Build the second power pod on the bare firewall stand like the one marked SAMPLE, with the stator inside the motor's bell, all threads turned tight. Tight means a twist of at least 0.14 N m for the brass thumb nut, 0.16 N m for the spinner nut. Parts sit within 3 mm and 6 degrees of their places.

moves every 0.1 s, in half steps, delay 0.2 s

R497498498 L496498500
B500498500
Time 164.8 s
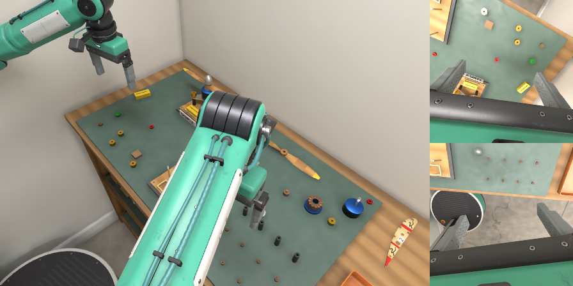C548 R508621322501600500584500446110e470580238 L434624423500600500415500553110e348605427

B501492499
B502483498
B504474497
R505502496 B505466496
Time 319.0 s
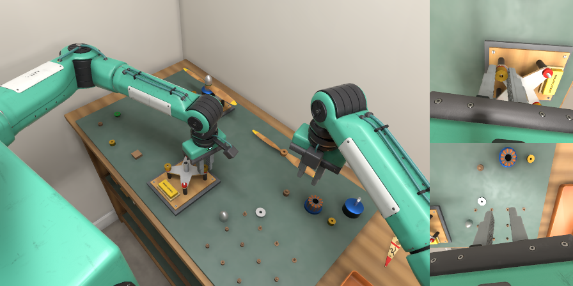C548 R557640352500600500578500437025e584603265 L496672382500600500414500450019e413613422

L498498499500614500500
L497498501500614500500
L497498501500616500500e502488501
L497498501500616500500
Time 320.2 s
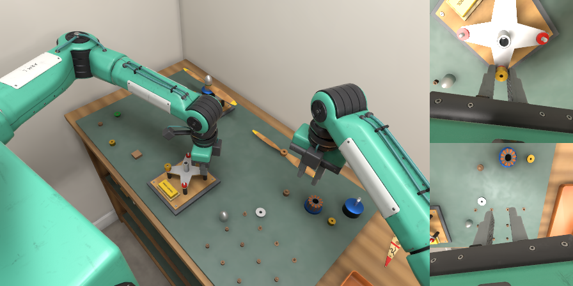C548 R558640352500600500578500437025e584603265 L496672382501600500537500593019e414605423

L497498501500614500500e508488497
L497498501500616500500
L497498501500616500500
L497498501500614500500
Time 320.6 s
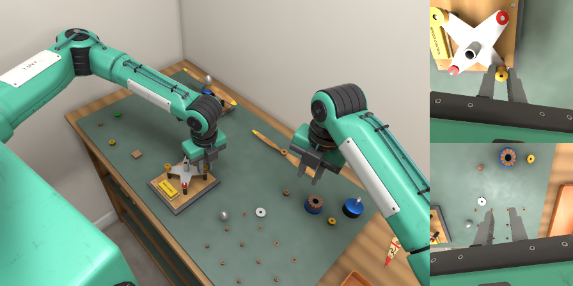C548 R558640352500600500578500437025e584603265 L496672382501600500593500537019e414603423

L497498501500614500500e504488500
L497498501500616500500
L497498501500616500500
L497498501500616500500
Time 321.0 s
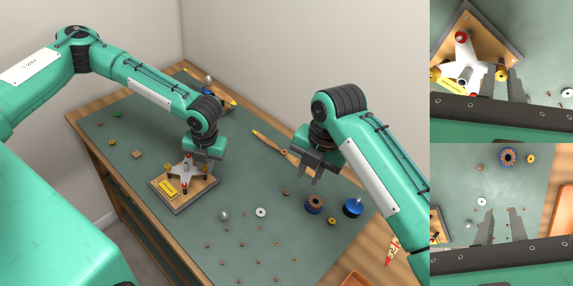C548 R557640352500600500578500437025e584604265 L496672382500600499590499457019e414601423

L497498501500616500500e505492498
L497498501500614500500
L497498501500606500510
L497498501501570498500
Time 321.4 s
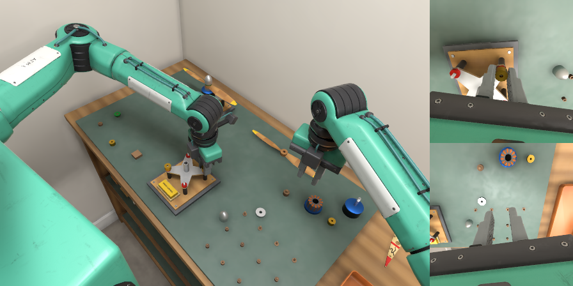C548 R558640352500600500578500437025e584603265 L496672382500600500529500404019e415600423

hold
L496498498500504500500
hold
L498498499500500500500
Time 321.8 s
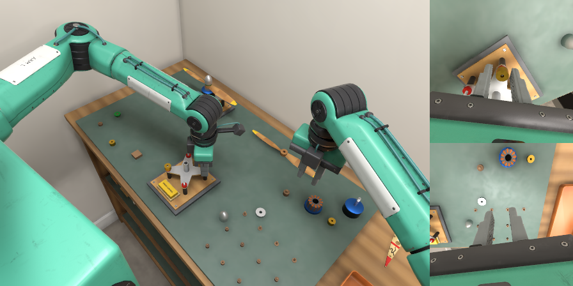C548 R558640352500600500578500437025e584603265 L496672382500600500499500400029e415599423

hold
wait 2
L496498498500454500500e505498498
L496498498500408500500
L498498499500386500500
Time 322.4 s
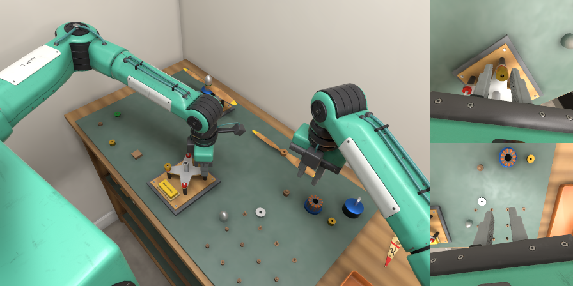C548 R558640352500600500578500437025e584603265 L496672382500600500501500400029e415599423

L498498499500386500500e500506500
L498500499500386500500
L498498499501384498500
L498498499500384500500
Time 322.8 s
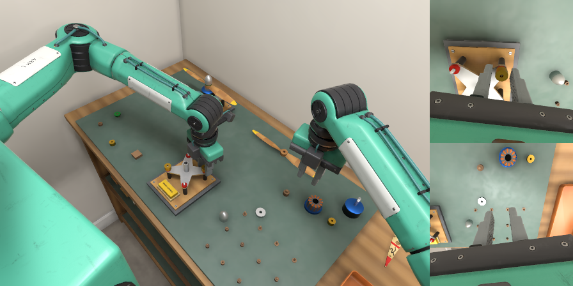C548 R558640352500600500578500437025e584603265 L496672382500600500572500431029e415600423

L496498498500384500500e500504500
L496498498500384500500
L498498499500386500500
L498498499500386500500
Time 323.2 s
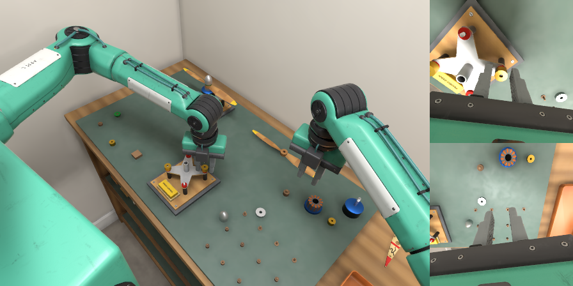C548 R557640352500600500578500437025e584603265 L496672382501600500600499507029e414602423

L498500499500384500500
L498498499500384500500e500506500
L497498501500386500500
L498498499500386500500
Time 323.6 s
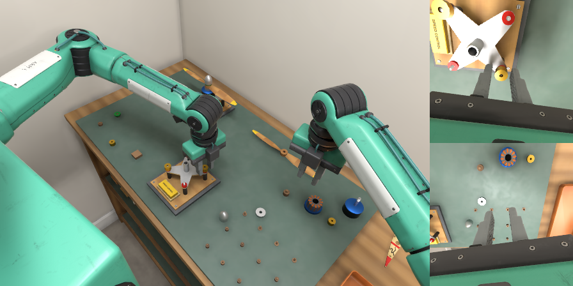C548 R558640352500600500578500437025e584604265 L496672382501600500563500578029e414604423

L496500498500384500500
L496498498500384500500e501510498
L496498498500384500500
L498498499500384500500
